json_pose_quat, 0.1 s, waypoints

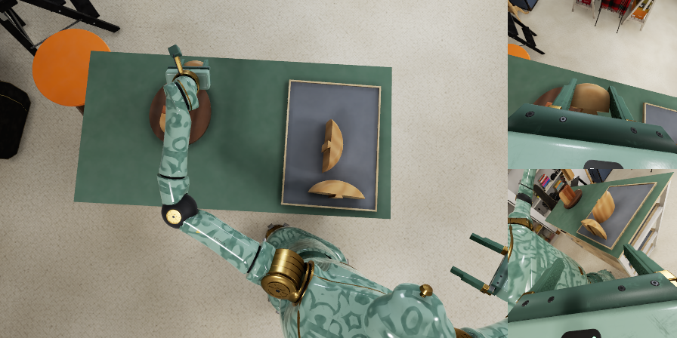R 324 -178 287, 13 84 -52, 89 -33 -31, 110. L 504 710 257, 65 28 -71, 40 -92 1, 56. Base. Camera 205 389 1171, 10 4 -99, 42 -91 1
{"right": {"position": [0.324, -0.178, 0.287], "rotation": [0.382, -0.757, -0.432, -0.306], "gripper": 0.110}, "left": {"position": [0.504, 0.710, 0.257], "rotation": [0.076, -0.904, -0.191, -0.375], "gripper": 0.056}, "base": [0.000, 0.000, 0.000]}

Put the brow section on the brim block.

{"left": {"position": [0.483, 0.756, 0.254], "rotation": [0.050, -0.916, -0.119, -0.379], "gripper": 0.046}, "base": [0.000, 0.000, -0.001]}
